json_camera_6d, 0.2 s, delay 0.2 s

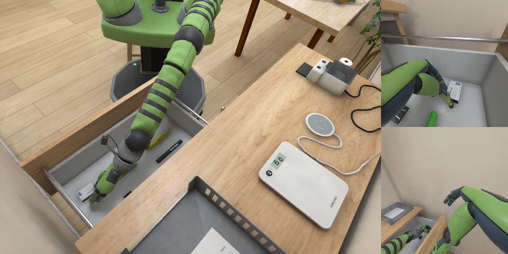R -402 -373 639, 42 86 28, -50 48 -72, 118, tips 15 -28 141, 23 110 144, 6 110 144. L -325 217 822, -60 46 66, 14 -74 65, 14, tips 17 -19 147, 16 -60 142, 7 -35 78. Camera 845, 12 -57 -81
{"right": {"position": [-0.402, -0.373, 0.639], "rotation": [0.755, -0.157, -0.637, -0.504, 0.481, -0.717], "gripper": 0.118, "thumb": [0.015, -0.028, 0.141], "index": [0.023, 0.110, 0.144], "middle": [0.006, 0.110, 0.144]}, "left": {"position": [-0.325, 0.217, 0.822], "rotation": [-0.790, -0.483, -0.377, 0.143, -0.743, 0.654], "gripper": 0.014, "thumb": [0.017, -0.019, 0.147], "index": [0.016, -0.060, 0.142], "middle": [0.007, -0.035, 0.078]}}

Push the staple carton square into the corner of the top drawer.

{"right": {"position": [-0.402, -0.373, 0.639], "rotation": [0.756, -0.157, -0.636, -0.504, 0.480, -0.718], "gripper": 0.118, "thumb": [0.015, -0.028, 0.141], "index": [0.023, 0.110, 0.144], "middle": [0.006, 0.110, 0.144]}, "left": {"position": [-0.378, 0.193, 0.831], "rotation": [-0.598, -0.536, -0.596, 0.080, -0.779, 0.622], "gripper": 0.011, "thumb": [0.015, -0.020, 0.147], "index": [0.015, -0.062, 0.143], "middle": [0.006, -0.035, 0.077]}}
